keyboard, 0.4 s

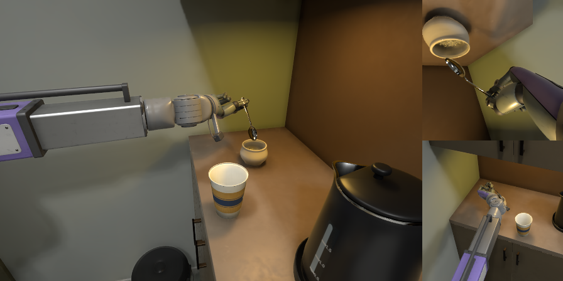R 96 229 686, 90 -18 40, -25 55 80, 0, tips 15 41 122, 24 51 120, 7 52 122, -8 29 64, -17 31 56. Camera 422, -1 46 89, 100 2 0

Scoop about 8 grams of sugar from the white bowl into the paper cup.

> d9 f8 w26 j1
